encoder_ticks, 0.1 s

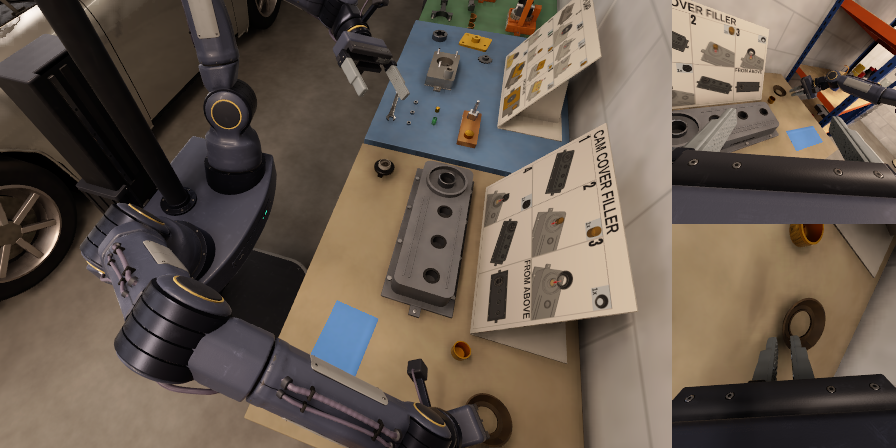R joints 15 53 4 58 3 42 38, 710 -286 54, 46 29 -84, 71 44 54, 14. L joints 19 -10 -1 119 65 56 97, 427 198 325, 65 -71 -29, -58 -70 42, 110. Torso joints 501. Base. Camera 524 -397 739, -17 53 -83, 95 31 0
2219,2652,2097,2713,2078,2523,2485,14,2265,1932,2038,3406,2786,2683,3153,110,501,0,0,2048

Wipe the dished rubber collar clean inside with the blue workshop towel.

2219,2659,2097,2705,2078,2524,2485,14,2265,1933,2039,3406,2786,2683,3153,110,501,0,0,2048
